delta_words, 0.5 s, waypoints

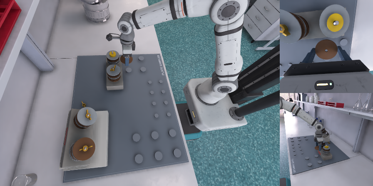R -23 584 530, -1 100 1, -12 -1 99, 75. Base. Camera 710, 9 89 45, 99 -10 0

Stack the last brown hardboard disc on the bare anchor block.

R left 58 up 55 away 12 tipaway 0 close 11 B500500500
